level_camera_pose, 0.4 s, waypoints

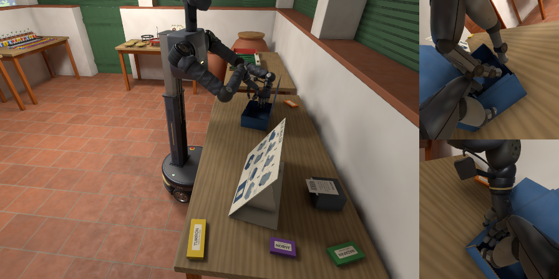R 298 670 1488, -8 100 -1, 100 8 -2, 10, tips 15 34 124, 21 59 125, 4 59 125, -13 60 121, -28 62 109. L 368 737 1473, -7 99 -12, 42 14 90, 5, tips 15 -37 124, 21 -58 125, 4 -57 124, -12 -58 120, -27 -61 109. Base. Camera 780, 0 57 82, 100 0 0
R574668622492600499600508498010t500500500i500500500m500500500r500500500l500500500 L592684618493599488542514590005t500500500i500500500m500500500r500500500l500500500 B500500500

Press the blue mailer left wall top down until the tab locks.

R574671621493600498600507498010t500501500i500499500 L592684618493599487542514590000t503475489i499514494m500506497r500501500
